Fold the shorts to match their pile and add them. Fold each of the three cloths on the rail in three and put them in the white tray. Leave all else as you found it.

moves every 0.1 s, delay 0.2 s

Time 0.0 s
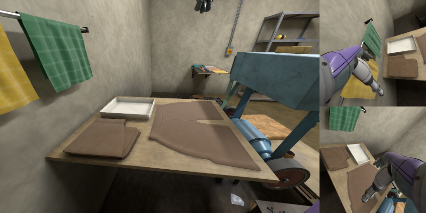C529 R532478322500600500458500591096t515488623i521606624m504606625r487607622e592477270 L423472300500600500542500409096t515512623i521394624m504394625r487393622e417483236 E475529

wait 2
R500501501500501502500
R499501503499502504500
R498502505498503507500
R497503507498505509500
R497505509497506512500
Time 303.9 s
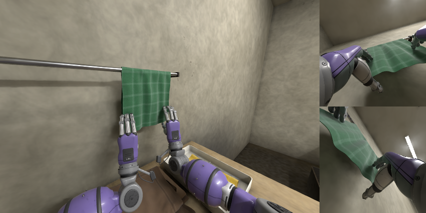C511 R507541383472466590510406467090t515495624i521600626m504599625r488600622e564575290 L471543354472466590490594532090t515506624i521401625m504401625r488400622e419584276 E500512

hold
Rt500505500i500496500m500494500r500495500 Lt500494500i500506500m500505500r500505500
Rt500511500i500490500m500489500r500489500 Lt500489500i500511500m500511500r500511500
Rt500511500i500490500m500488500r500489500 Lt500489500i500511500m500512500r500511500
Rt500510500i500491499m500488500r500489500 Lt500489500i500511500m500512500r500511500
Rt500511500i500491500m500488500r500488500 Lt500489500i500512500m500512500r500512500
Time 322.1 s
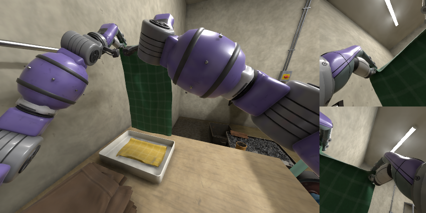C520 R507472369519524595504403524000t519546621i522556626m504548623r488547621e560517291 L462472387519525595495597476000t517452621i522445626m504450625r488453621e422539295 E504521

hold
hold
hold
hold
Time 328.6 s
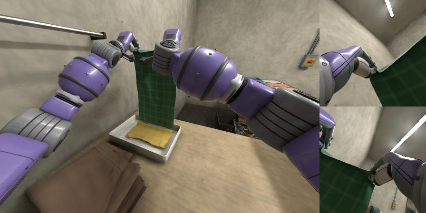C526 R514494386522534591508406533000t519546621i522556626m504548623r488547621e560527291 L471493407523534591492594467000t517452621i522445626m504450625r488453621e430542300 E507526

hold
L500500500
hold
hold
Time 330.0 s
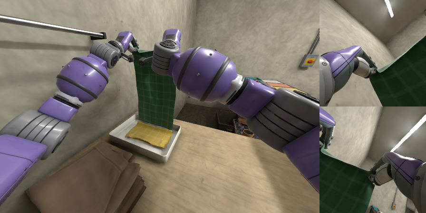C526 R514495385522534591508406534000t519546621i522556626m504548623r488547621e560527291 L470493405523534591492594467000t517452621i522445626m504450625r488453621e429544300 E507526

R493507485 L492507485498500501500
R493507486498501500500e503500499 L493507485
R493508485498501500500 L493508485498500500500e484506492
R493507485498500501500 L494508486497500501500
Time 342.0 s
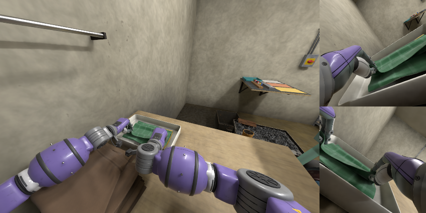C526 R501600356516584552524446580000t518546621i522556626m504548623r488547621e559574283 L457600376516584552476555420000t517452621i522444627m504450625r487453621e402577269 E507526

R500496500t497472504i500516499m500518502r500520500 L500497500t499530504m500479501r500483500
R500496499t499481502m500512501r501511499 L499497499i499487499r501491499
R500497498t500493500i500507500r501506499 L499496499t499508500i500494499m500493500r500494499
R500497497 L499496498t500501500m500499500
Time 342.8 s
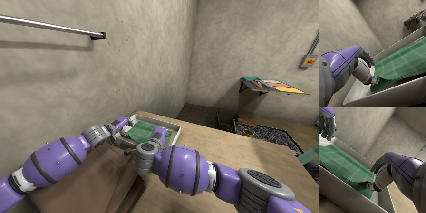C526 R501598355516584552525446580038t515520624i521574625m504574625r488574622e559574283 L457598375516584552476555420039t515480625i521426625m504427625r487426621e400576268 E507526

R500492492 L495492495
R500488493 L496488495
R500485494 L497485495
R499482495 L497481495
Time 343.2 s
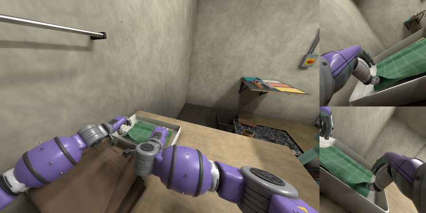C526 R501595351516584552524446580038t515520624i521574625m504574625r488574622e560572283 L455595372516584552476555420039t515480625i521426626m504427625r487426621e398574267 E507526

R499479496 L498479496
R498479497 L498479497
R499483497e499490504 L499483498
R499490498 L499490499
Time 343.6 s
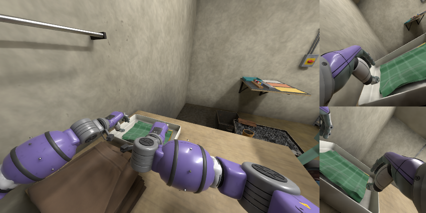C526 R501586350515584552524446580038t515520624i521574625m504574625r488574622e561570285 L454586371516584552476555420039t515480625i521426626m504427625r487426621e395570266 E507526

hold
hold
L500500500
R500499500t500497500i500503500m500503500r500503500 L500498499t500502500i500498500m500498500r500498500
R504492501502498500500t500492500i500508500m500509500r500509500 L502491497501498500500t500508500i500493500m500492500r500492500
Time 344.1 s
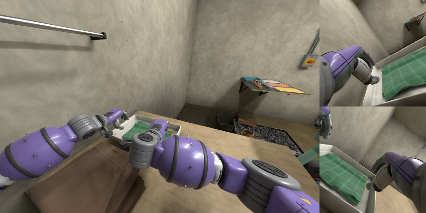C526 R501583349516584552524446580038t515520624i521574625m504574625r488574622e560568286 L453583370516584552476555420039t515480625i521426626m504427625r487426621e394568267 E507526

R509482501504496500500t500486500i500513500m500514500r500514500 L505482495503496500500t500513500i500487500m500487500r500487500
R515471501505494499500t500483500i500516500m500516500r500516500 L509471492505494500500t500516500i500484500m500484500r500484500e502498504
R518462501507493499500t500482500i500515500m500517500r500517500 L511462489506493501500t500517500i500483500m500483500r500483500
R520459502508492499500i500511500e531481498 L512457488507492501500t500514500i500487500m500487500r500487500
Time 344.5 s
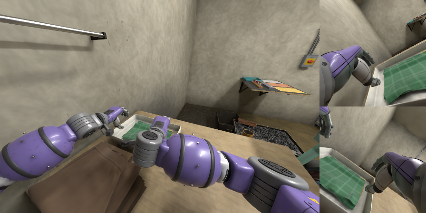C526 R503578349514582556521443579060t515510624i521584625m504585626r488585622e563567286 L455578369514582555479557420058t515490625i521416626m504417625r487416621e395569267 E507526

R521458502508491499500i500507500r500507500e534481495 L513457488507491500500
R520460502508491499500e532482493 L513459488507491500500
R519461502508491499500e531482491 L513460489507491500500m500499500
R519463501509491499500 L513463489507491500500
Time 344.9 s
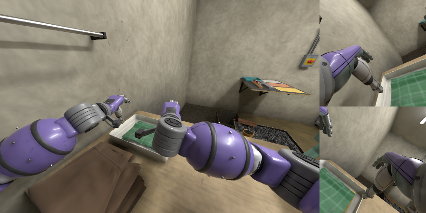C526 R511560350507575566511434574089t515495624i521599626m504599626r488600622e576559285 L459560364506576564488565425090t515506625i521401626m504401625r487400622e397568271 E507526

R518465501509491500500 L513465489507491500500
R516470501508491500500 L513469490507491501500
R515472500508491499500 L513472490508491501500
R513475499510494499500e520493487 L513476491509494500500
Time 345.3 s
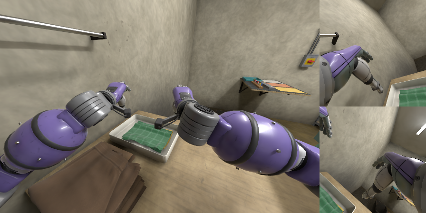C526 R519544351499566575501425566089t515494624i521599626m504599626r488600622e589553280 L464543360498569572498572431091t515506625i521401626m504401625r487400622e405568279 E507526

R511477499512497500500e514496490 L513479491511498500500
R510479500513500501500e510501492 L511480491513500500500
R510480500513501501500 L511481491514501500500
R511480499514502500500 L512482491514502500500
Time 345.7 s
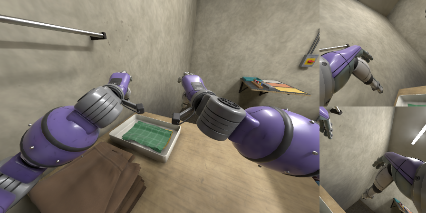C526 R524533351493553584495416553089t515494624i521599626m504599626r488600622e597550275 L470533356492558581502582442091t515506625i521401626m504401625r487400622e413567286 E507526

R511481499514502500500 L513482491515502500500e502502501
R510483500513502501500 L512483491515502500500
R509483500514501501500 L511483492515502500500
R508484499514501500500 L511485492514502500500
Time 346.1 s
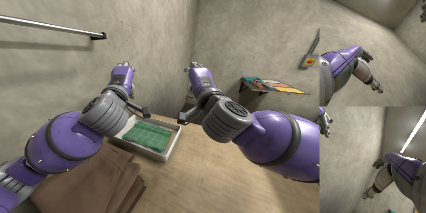C526 R529524352495536593497407536089t515495624i521599626m504599626r488600622e600552272 L475524352494539592501592461091t515506625i521401626m504401625r487400622e414568286 E507526

R508485499514502500500e502504497 L511486492515502500500
R507486500513502501500 L511488493514502500500
R507487500514501501500 L511489494514502500500
R507490500514501501500 L512491494515502500500
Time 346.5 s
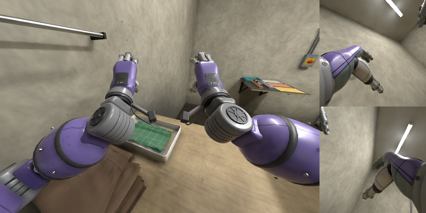C526 R532516351497516599498401516089t515495624i521599626m504599626r488600622e601554271 L480517349497518598500598482091t515506625i521401626m504401625r487400622e416570286 E507526

R506491500514502500500 L512493494515502500500e505507499
R505493500513502500500 L511495494514502500500e504506499
R503495499512501501500 L510496495513501500500e505506499
R502497499510501501500 L508498496510501500500
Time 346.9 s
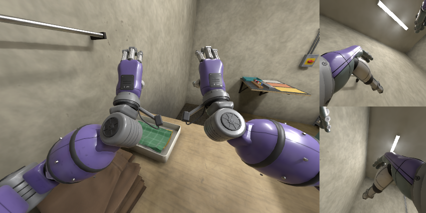C526 R535511351500496600499400496089t515495624i521599626m504599626r488600622e600558270 L485512346500497600500600503091t515506625i521401626m504401625r487400622e419574286 E507526

R501499500507501500500 L506500497507501500500
R501500500504501500500 L503500498504501500500
hold
hold
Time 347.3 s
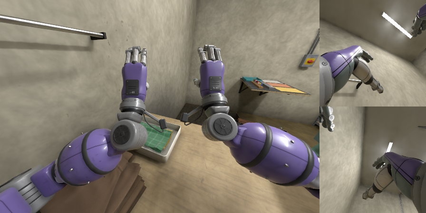C526 R536510351501483599500401483089t515495624i521599626m504599626r488600622e599561270 L488511345501483599500599517091t515506625i521401626m504401625r487400622e421576285 E507526

hold
B498500502
B494502509
B488504518
B482507528
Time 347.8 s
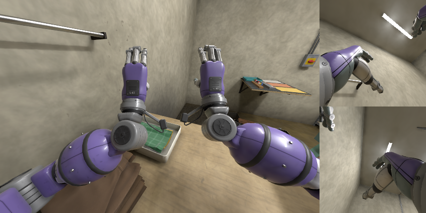C526 R536510351501483598500402483089t515495624i521599626m504599626r488600622e599561270 L488511345501483599500599517091t515506625i521401626m504401625r487400622e421576285 E507526

B476509538
B469511547
B464512555
B459513563
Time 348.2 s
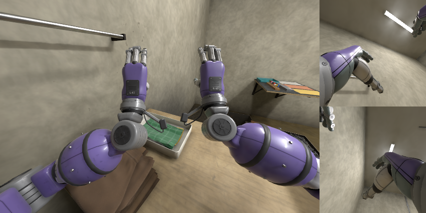C526 R536510351501483598500402483089t515495624i521599626m504599626r488600622e600561269 L488511345501483599500599517091t515506625i521401626m504401625r487400622e423576288 E507526

B456514568
R500500500 B453515573
B449516578
B448516579
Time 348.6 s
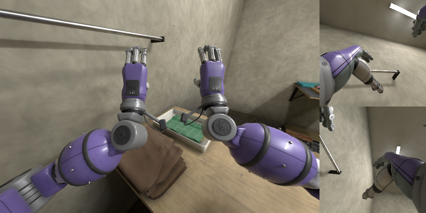C526 R536510351502483598500402483089t515495624i521599626m504599626r488600622e602561269 L488511345501483599500599517090t515506625i521401626m504401625r487400622e424576290 E507526

B447516581
B446516583
B447516582
B449516579
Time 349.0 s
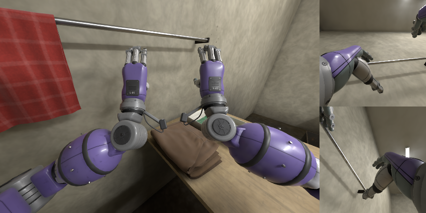C526 R536510351502483598500402483089t515495624i521599626m504599626r488600622e602561269 L488511345502483599500599517090t515506625i521401626m504401625r487400622e425576290 E507526

B449515578
B453514572
B456514567
B462513559
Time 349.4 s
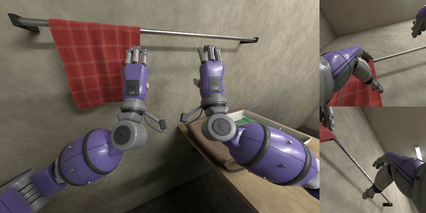C526 R536509351502483598500402483089t515495624i521599626m504599626r488600622e602561270 L488511345502483599500599517090t515506625i521401626m504401625r487400622e425576290 E507526

B466512554
B471510546
B476508537
B482506528
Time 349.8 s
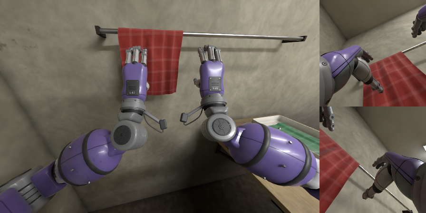C526 R536509351502482598500402482089t515495624i521599626m504599626r488600622e601562270 L488511345502483599500599517090t515506625i521401626m504401625r487400622e423576288 E507526

B489504517
L501501502 B496502507
hold
hold
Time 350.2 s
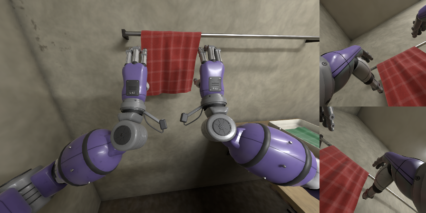C525 R536509351502482598500402482089t515495624i521599626m504599626r488600622e599562270 L488511345502483599500599517090t515506625i521401626m504401625r487400622e421576286 E507526

hold
hold
hold
hold
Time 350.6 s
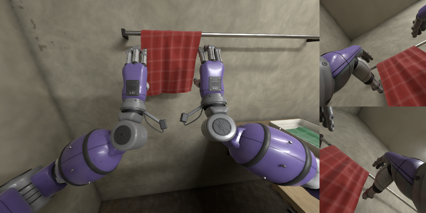C526 R536509351501483598500402483089t515495624i521599626m504599626r488600622e598561270 L488511345501483599500599517090t515506625i521401626m504401625r487400622e421576285 E507526

E499499
E493486
E482464
E473445
E473444
hold
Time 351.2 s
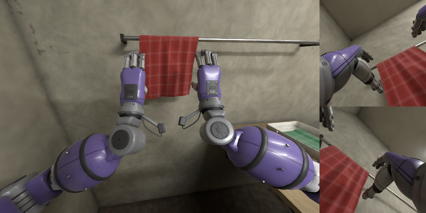C523 R533511352499483598500402483089t515495624i521599626m504599626r488600622e597563272 L485512344499483599499599517090t515506625i521401626m504401625r487400622e419577283 E505523

hold
hold
hold
hold
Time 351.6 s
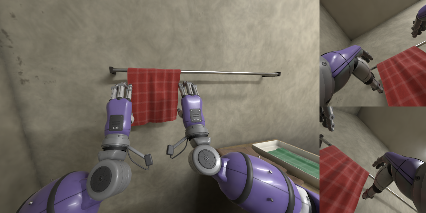C512 R521515354490483598502402483089t515495624i521599626m504599626r488600622e593567281 L475516342490483598498599517090t515506625i521401626m504401625r487400622e414582275 E500512

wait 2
R500507501501500500500 L500508501501500500500
R499516502502500500500 L500517502502500500500
R499525504503500500500 L500527505503500500500
R499529507505501501500 L500532507505501501500e498511490
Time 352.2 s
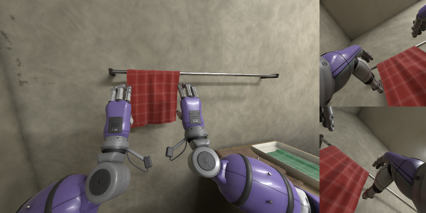C511 R521516354490482598502402482089t515495624i521599626m504599626r488600622e593568281 L474518342490482598498598517090t515506625i521401626m504401625r487400622e414582275 E500512

R498532510505501501500e491513500 L500535511505501501500e499510491
R497531513505501500500 L499533513505501500500e502508494
R497527515505500500500 L499529515506500500500
R497523517506500501500 L500526517506500500500
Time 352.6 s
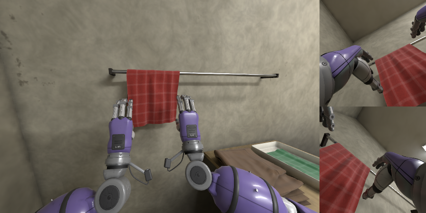C511 R520527357491476597503403476089t515495624i521599626m504599626r488600622e590574280 L474530345490476597497597523090t515506625i521401626m504401625r487400622e414587270 E500512

R496518518506501501500 L500519519505501501500
R496514519505501500500 L499514520504501501500
R497510521 L498510522503500500500
R498507524 L498507524
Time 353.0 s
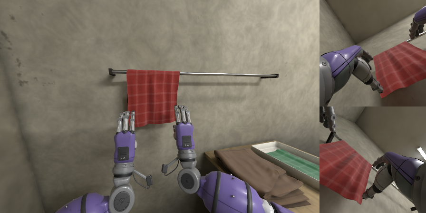C511 R519537364492468594503405468089t515495624i521599626m504599626r488600622e583577282 L474541352491468594497595532090t515506625i521401626m504401625r487400622e417590270 E500512

R498504528 L498504527
R497503529 L497503528
R498502525 L498502525
R499501518 L498501518
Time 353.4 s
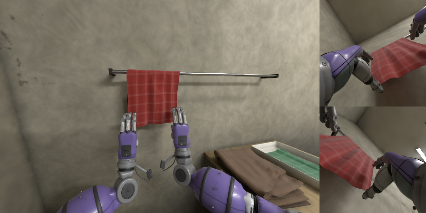C511 R518540374492465593503406465089t515495624i521599626m504599626r488600622e575577286 L473544362492465593497594535090t515506625i521401626m504401625r487400622e421588275 E500512

R500501509 L500500509
hold
hold
hold
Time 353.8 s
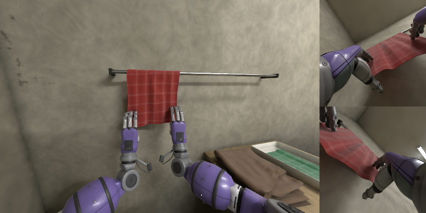C511 R517541382492465594503406466089t515495624i521599626m504599626r488600622e569575289 L473544370492465593497594534090t515506625i521401626m504401625r487400622e425586278 E500512

hold
hold
hold
L500501501
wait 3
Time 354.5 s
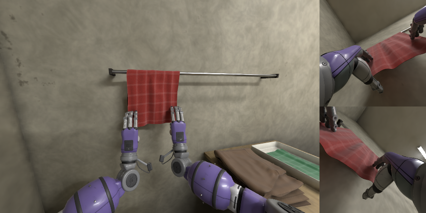C511 R517541382492466594503406466089t515495624i521599626m504599626r488600622e569575289 L473544370491466594497594534090t515506625i521401626m504401625r487400622e425586278 E500512

Rt500506500i500495500m500495500r500495500 Lt500496500i500504500m500505500r500506500
Rt500512500i500489500m500489500r500490500 Lt500491500i500509500m500511500r500511500
Rt500512500i500489500m500488500r500489500 Lt500490499i500509499m500512500r500512500
Rt500512500i500490500m500488500r500489500 Lt500491499i500508499m500512500r500512500
Rt500512500i500489500m500488500r500489500 Lt500491500i500509500m500512500r500512500
Rt500512500i500489500m500488500r500488500 Lt500488500i500512500m500512500r500512500
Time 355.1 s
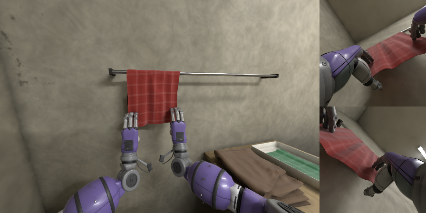C511 R517541382492466594503406466069t515505624i521589626m504589626r488591622e569575289 L473544370492466594497594534073t515498625i521409626m504411625r487410622e425586278 E500512

Rt500503500i500494500m500495500r500494500 Lt500489500i500512500m500505500r500505500
Rt500502500i500495500m500496500r500495500 Lt500501500i500500499r500504500
Rt500498500i500499500m500499500r500496500 Lt500493499i500504499m500505499r500505500
Rt501511499i500493499m500496499r500493500 Lt500499500i500503500m500502500r500502500
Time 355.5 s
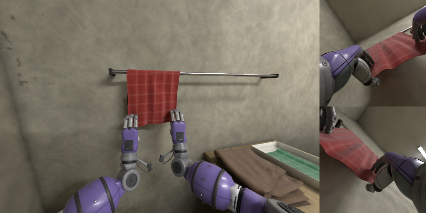C511 R517541382492466594503406466044t515517624i521577626m504576626r488578622e569575289 L473544370492466594497594534047t515485624i521422626m504424626r487424622e425586278 E500512

Rt500501500i500498500m500499500r500499500 Lt500495500
Rt500505499i500496499m500497499r500498500 Lt500493499i500503500m500502500r500503500
Rt500511498i500492499m500495499r500494500 Lt501486498i500507499m500506499r500505500
Rt501513498m500494499 Lt501486498i500507499m500507499r500505500
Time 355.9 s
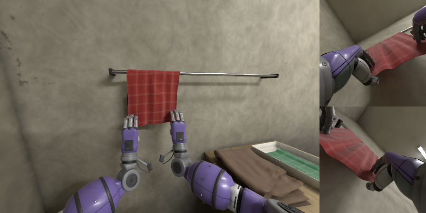C511 R517541382492466594503406466036t516522624i521572625m504573625r488572622e569575289 L473544370492466594497594534041t515482624i521426625m504426625r487426622e425586278 E500512

Rt501518496i500489498m500493499r500494500 Lt502481495i499512498m500508498r500505500
Rt502523492i500486496m500491498r500495500 Lt502477492i499515496m500510497r500505500
Rt502520492i500486496m500491498r500495500 Lt502480492i499513496m500509497r500505500
Rt501514495i500490497m500492499r500495500 Li500509497m500508498r500505500
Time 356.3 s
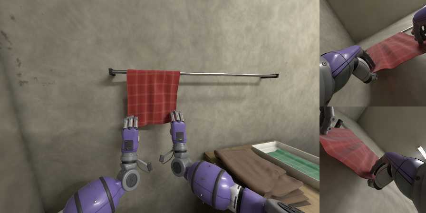C511 R517541382492466594503406466016t516534622i521563624m504567624r488567622e569575289 L473544370492466594497594534017t516466622i521434624m504433624r487432622e425586278 E500512

Ri499489497m500494499r500495500 Li500509498m500505500r500505500
Rt501512495i499488496m500495499r500495500 Lt501489496i500510497m500504500r500504500
Rt501514494i499486495m500495499r500495500 Lt501489496i500512497m500504500r500504500
Rt502515493i499485495m500495499r500496500 Lt501487495i500513496m500504500r500504500
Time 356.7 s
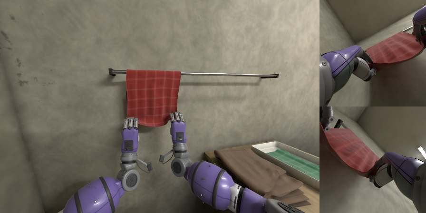C511 R517541382492466594503406466000t517545619i521558623m504557623r488560622e569575289 L473544370492466594497594534000t517454618i521441623m504444622r487438622e425586278 E500512

Rm500495499r500497500 Lt501487494i499514495m500505499r500504500
Rt502516492i500484494m500494498r500497499 Lt501486494i499515495m500505499r500504500
Rt502517492i500484494 Lt501485494
Rt502518492i500484494m501494498r500498500 Lt502485493i499516494m501505498r500502500
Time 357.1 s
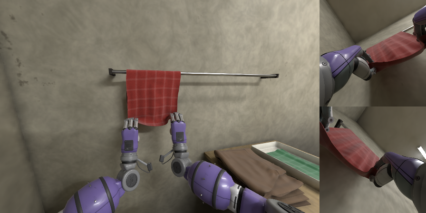C511 R517541382492466594503406466000t516544620i520557624m504555623r488555622e569575289 L473544370492466594497594534000t517453619i521441624m504446623r487443622e425586278 E500512

Ri499484493 L500500500t502484492i499517493m501506498r500502500
Rt502519491i499483493m501494498r500498500 Lt502483492r500502500
Rt502519491m500493497
Li497517493m500506497r500502500
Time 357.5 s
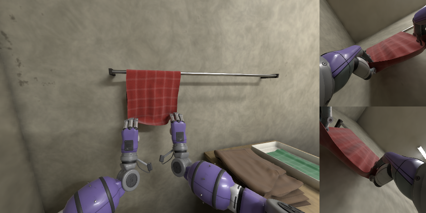C511 R517541382492466594503406466000t516545621i523556625m504554624r488553622e569575289 L473544370492466594497594534000t517453620i521441625m505447623r487447622e425586278 E500512

Rr500499500 Lt502483492i497518493m500507497
R501500501t503519491r500499500
Rm501492497r500499500 Lt503483491
Lt503482490i498519492m501508496r500501500
